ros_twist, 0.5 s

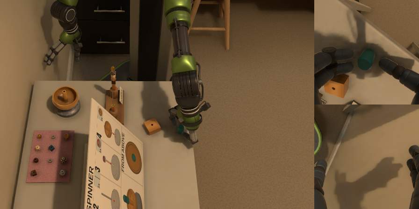R 288 -172 662, 49 0 -87, 86 -15 49, 126, tips 0 -75 146, 12 74 147, -12 74 147. L 274 451 795, -6 -22 -97, 28 93 -23, 35, tips 0 26 129, 12 -26 130, -12 -26 130. Base. Camera 900 814 1961, -46 -34 -82, -67 74 6

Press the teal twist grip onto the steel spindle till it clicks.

right_twist: {linear: {x: 0.000, y: 0.000, z: 0.000}, angular: {x: 0.00, y: 0.00, z: 0.00}}
right_gripper: {position: 0.126}
right_thumb: {thumb_x: 0.000, thumb_y: 0.000, thumb_z: 0.000}
right_index: {index_x: 0.000, index_y: 0.000, index_z: 0.000}
right_middle: {middle_x: 0.000, middle_y: 0.000, middle_z: 0.000}
left_twist: {linear: {x: 0.000, y: 0.001, z: -0.001}, angular: {x: 0.00, y: 0.00, z: 0.00}}
left_gripper: {position: 0.025}
left_thumb: {thumb_x: 0.000, thumb_y: -0.008, thumb_z: 0.002}
left_index: {index_x: 0.000, index_y: 0.011, index_z: 0.001}
left_middle: {middle_x: 0.000, middle_y: 0.010, middle_z: 0.000}
cmd_vel: {linear: {x: 0.000, y: 0.000}, angular: {z: 0.000}}
